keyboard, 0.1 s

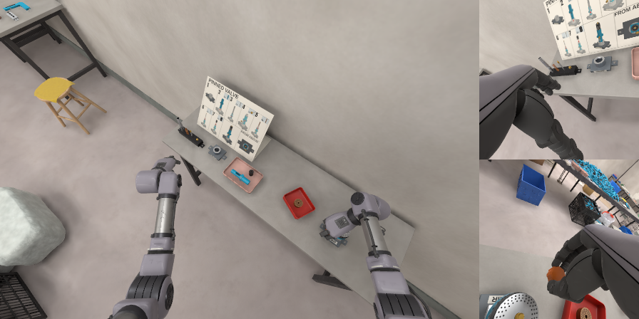R 373 898 113, 0 100 1, -90 0 -43, 21, tips 14 28 124, 22 62 125, 5 64 125, -12 43 56, -28 40 51. L -276 817 339, 0 100 0, 4 0 -100, 96, tips 15 12 123, 26 -105 124, 5 -106 125, -16 -106 122, -40 -102 103. Base. Camera 1034, 0 89 45, 100 0 0

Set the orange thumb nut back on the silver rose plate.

R> d13 r5 w1 q8 x15
